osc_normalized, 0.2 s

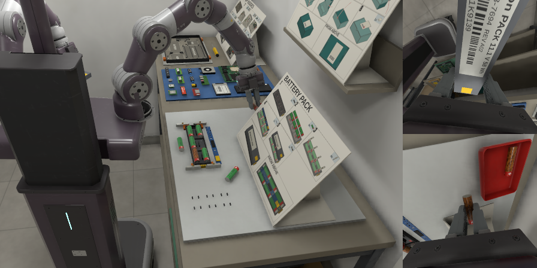R 217 -624 97, -25 -26 -93, 17 -96 23, 17. L 472 131 87, -15 -31 -94, 90 -43 0, 59. Base. Camera -861 -362 781, 79 -4 -61, -3 -100 4

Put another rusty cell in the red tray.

[0.054, -0.287, -0.042, 0.028, -0.107, 0.004, 0.74, 0.000, 0.000, 0.000, 0.000, 0.000, 0.000, -0.04, 0.000, 0.000, 0.000]
